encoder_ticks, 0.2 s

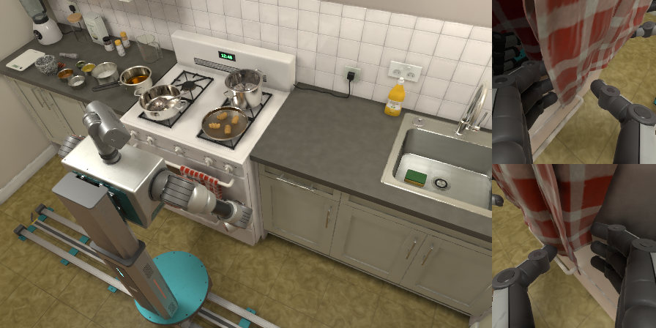R joints 28 25 -92 46 -143 -32 -79, 454 -103 513, 56 70 -44, 78 -62 0, 40, tips 0 -30 145, 23 28 147, 0 28 147, -23 28 147. L joints 27 26 -92 49 -142 -31 -81, 442 92 515, 55 -71 -44, -79 -61 0, 39, tips 0 30 145, 23 -28 146, 0 -27 146, -23 -28 146. Torso joints 704. Base. Camera -489 -927 2301, 55 35 -76, 46 -88 -8
2366,2336,1004,2576,424,1689,1150,40,0,-30,145,23,28,147,0,28,147,-23,28,147,2358,2340,1003,2601,434,1699,1127,39,0,30,145,23,-28,146,0,-27,146,-23,-28,146,704,0,0,2048

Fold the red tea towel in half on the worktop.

2356,2341,1011,2590,430,1693,1134,40,0,-30,145,23,27,146,0,28,147,-23,28,147,2358,2340,1003,2601,434,1699,1127,39,0,29,145,23,-28,146,0,-28,146,-23,-28,146,704,0,0,2048
